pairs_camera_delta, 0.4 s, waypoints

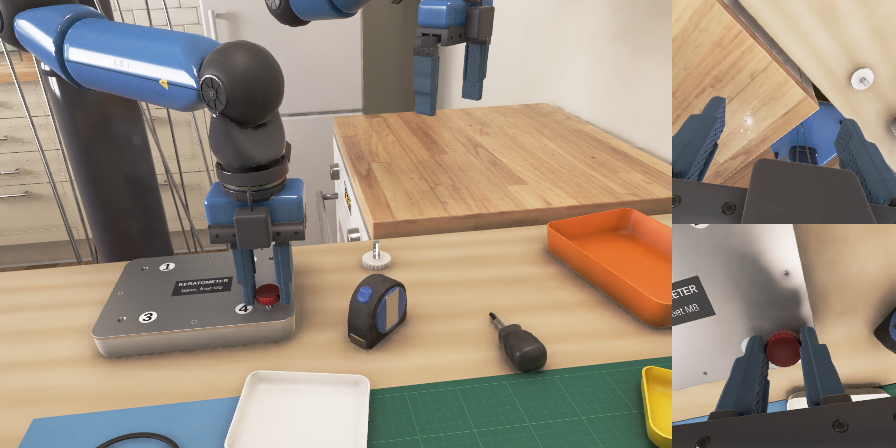R -76 72 544, 4 88 47, 100 -4 0, 29. L 155 -172 665, 4 88 47, -74 34 -58, 94. Base. Camera 371, -4 -88 -47

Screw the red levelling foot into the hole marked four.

R: position x=+0 y=+0 z=+0 rotation rx=+2.0 ry=+44.9 rz=+23.8 grip=-6 | L: position x=+0 y=+0 z=+0
